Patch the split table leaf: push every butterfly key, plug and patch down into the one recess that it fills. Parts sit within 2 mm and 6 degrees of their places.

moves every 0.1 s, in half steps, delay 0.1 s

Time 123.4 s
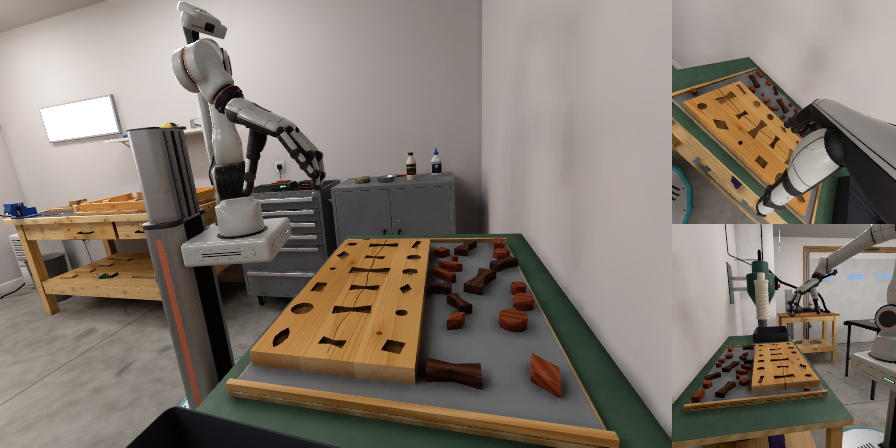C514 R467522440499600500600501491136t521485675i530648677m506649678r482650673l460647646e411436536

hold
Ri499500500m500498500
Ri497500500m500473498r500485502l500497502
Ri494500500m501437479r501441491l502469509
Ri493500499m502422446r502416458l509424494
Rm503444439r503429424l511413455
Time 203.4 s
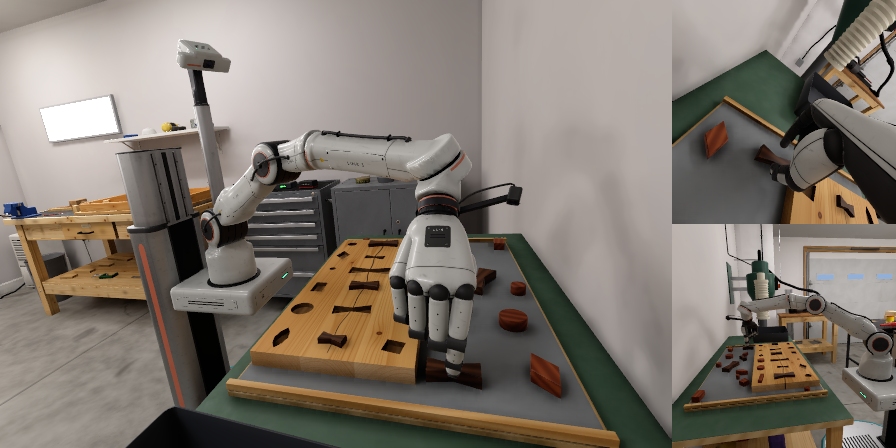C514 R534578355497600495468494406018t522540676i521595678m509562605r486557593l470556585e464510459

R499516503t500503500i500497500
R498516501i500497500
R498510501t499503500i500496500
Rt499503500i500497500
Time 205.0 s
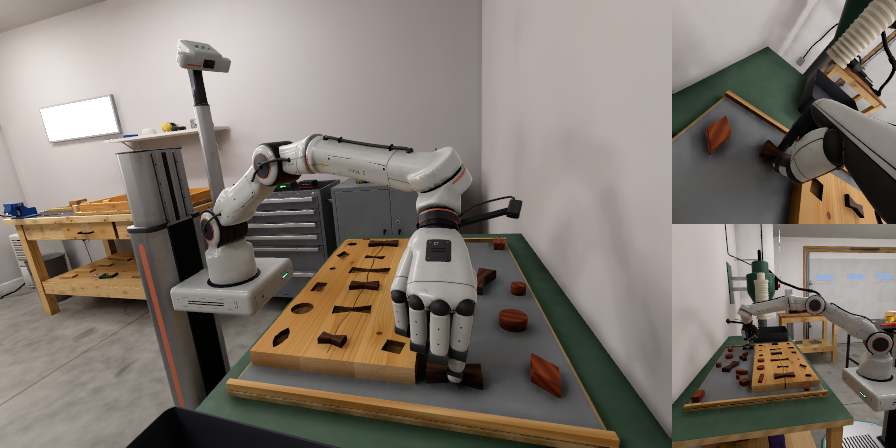C514 R534582355497600495468494406000t521551677i522582678m509562603r486557591l470556583e464510459

Rm500500495r500500496l501501496
Rm500500495r500500496
Rm500500496r500501496l500501497
Rm500500496r500501496l500501497
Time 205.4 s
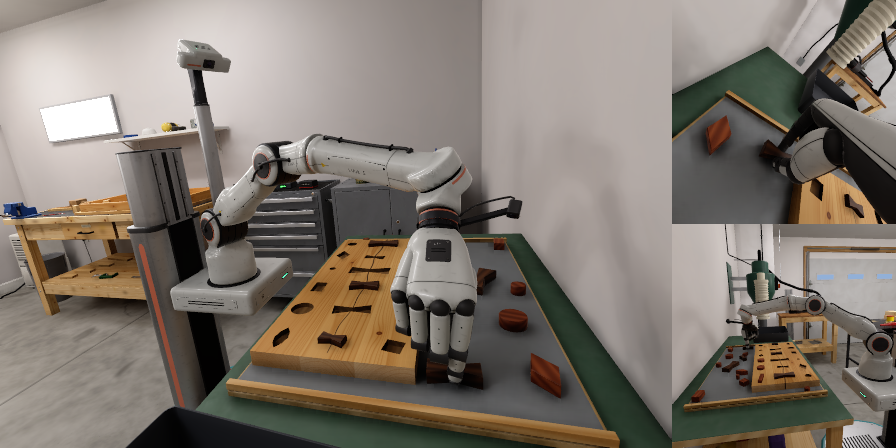C514 R534582355497600495468494406000t521551676i523582678m509562597r486557586l470557578e464510459

R498494501m500500496r499501496l500501497
R498482501
R496466505m500500496r499501497l500501497
R488446516500498500500
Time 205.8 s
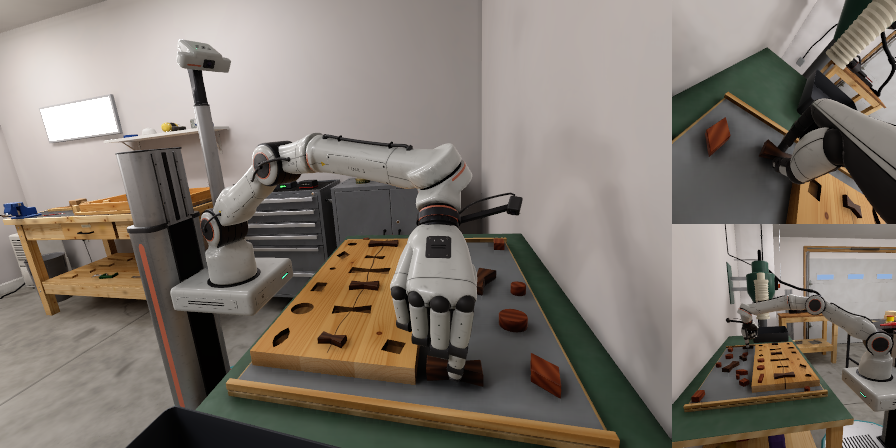C514 R534580355497600495468494406000t521551676i523582678m509562593r486558583l470558575e464510459

R480436530t502513496m500501497r500502498l500501498
R465450549500496500500
R453474563
R445488574501494502500m500501499r499502499
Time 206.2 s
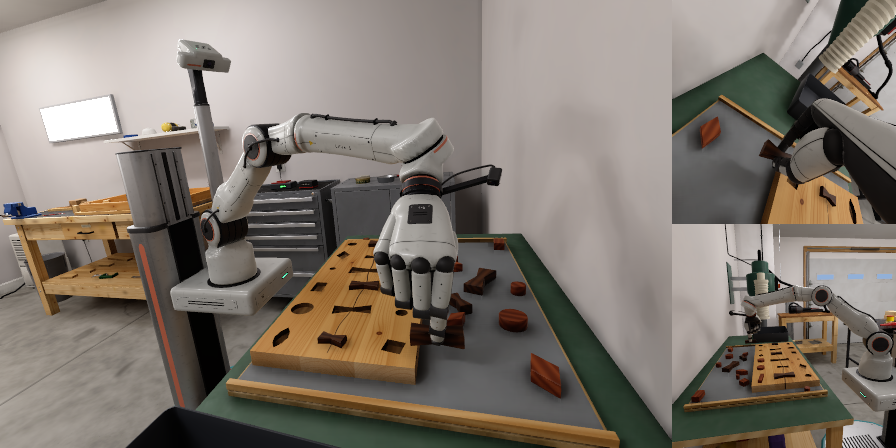C514 R529570362498600494470494405000t521551676i523582678m509563590r486559580l469559573e458499465

R440494581501494502500
R436498586503494501500
R434498587503494501500
R434498587501494502500
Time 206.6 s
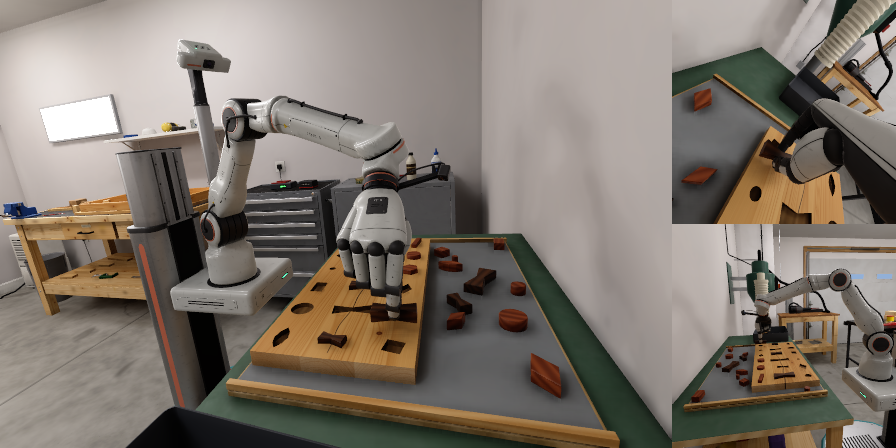C514 R516569380498600494475494403001t521551676i523582678m509564589r485561580l469559573e444482478

R434502587502494503500
R442510578504494503500
R455520559504496503500
R470524537
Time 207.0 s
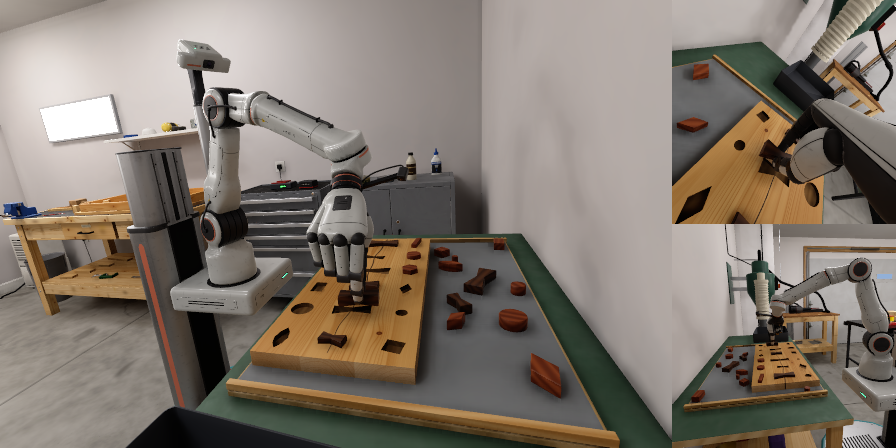C514 R503570397499600494479494402001t521551676i523582678m509564589r485561580l469559573e429472492

R486520517
R497512504
hold
hold
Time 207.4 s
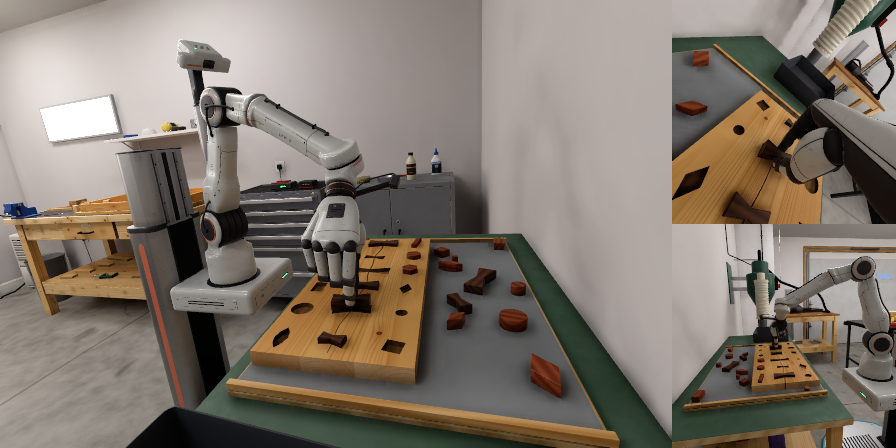C514 R500574401498600495480494402001t521551676i523582678m509564589r485561580l469559573e426471494

R497498499500498500500
hold
R498498501
hold
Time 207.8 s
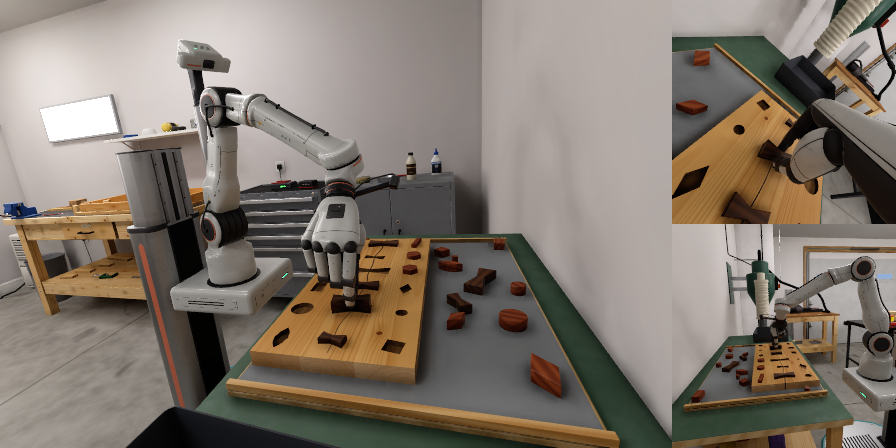C514 R500574401498600495481495402001t521551676i523582678m509564589r485561580l469559573e426471494

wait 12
R499502498500502500500
R499506498
R497506499
R498504501t503512496
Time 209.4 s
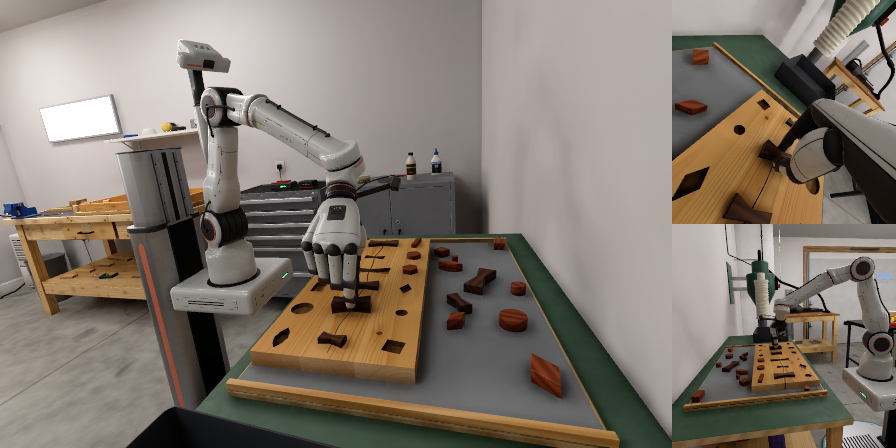C514 R500575400497600495480495402001t521551676i523582678m509564589r485561580l469559573e427471493

R498504501
R498504501
R498502501
hold
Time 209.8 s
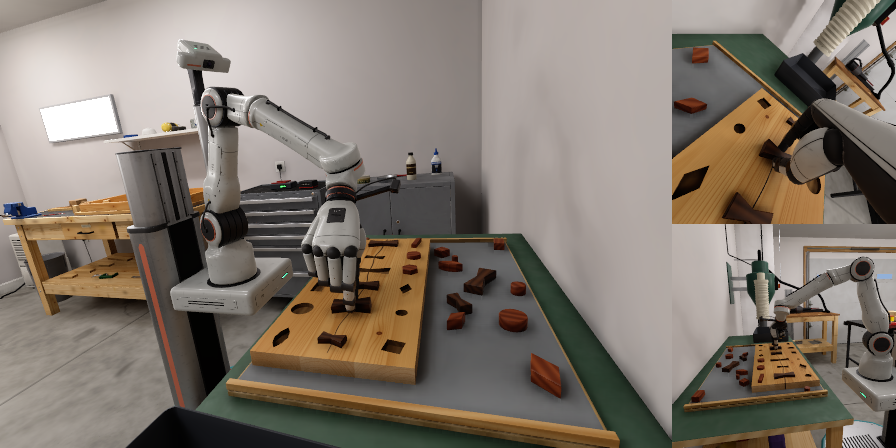C514 R500576400497600495480495402001t522551676i523582678m509564589r485561580l469559573e427471493

R500500500
hold
hold
Rt501506498i500494498
Rt501500500i500499500
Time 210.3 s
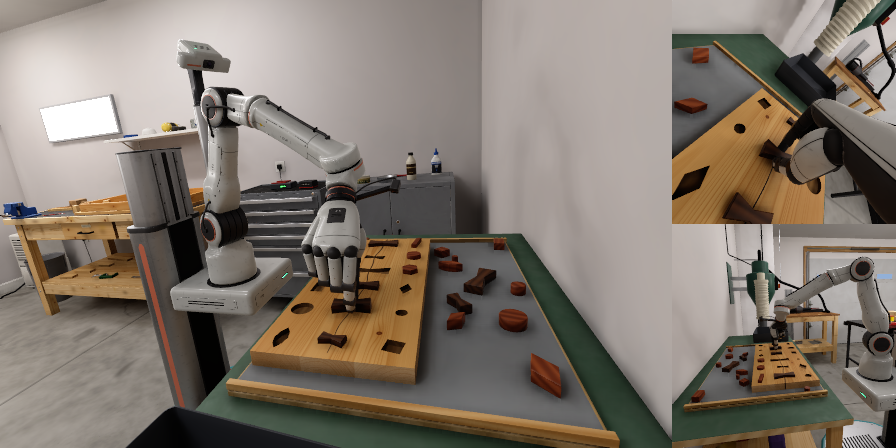C514 R500576400497600495480495402001t522551676i523582678m509564589r485561580l469559573e427471493

Rt500499500i500501500
Rt500498500i500502500
Rt500498500i500502500
Rt500497500
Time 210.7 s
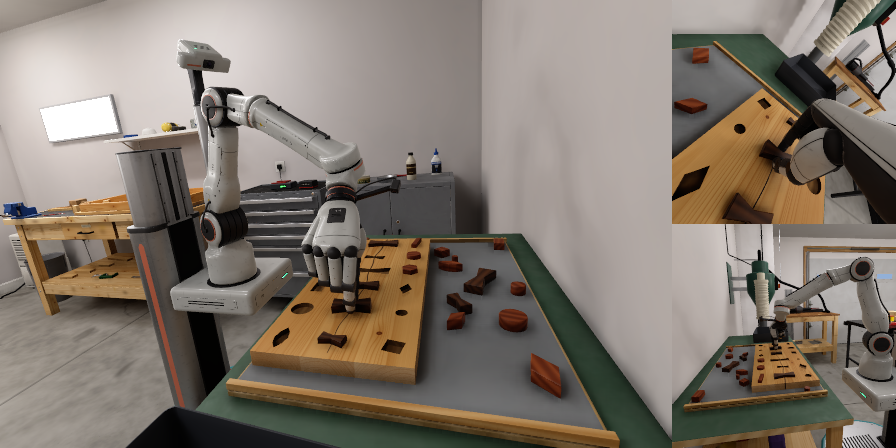C514 R500576400497600495480495402003t521550676i523584678m509564589r485561580l469559573e427471493

Ri500501499
Rt501497500
R498494501t500492501i499505500m500500503r500499502l500499502
R499484503t500485501i499510501m500498507l501497504
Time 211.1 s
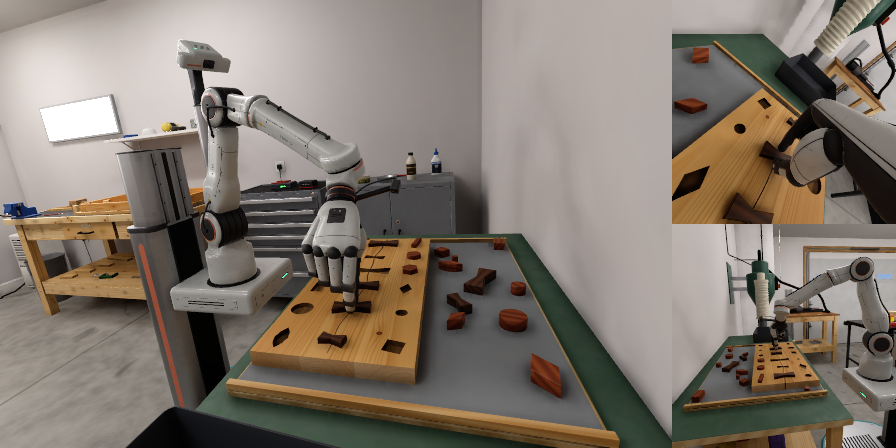C514 R500576400497600495480495402005t521549676i523586677m509564589r485561580l469559573e427471493

R499478507502500499500t500488501m500496508r501497509l500497508
R502478515506500499500t500495500i499506500m499500507r501498506l500499505
R504486523510500497500m499501506r500499504l501500503
R507496528511500496500m499501506r500500503l501500502
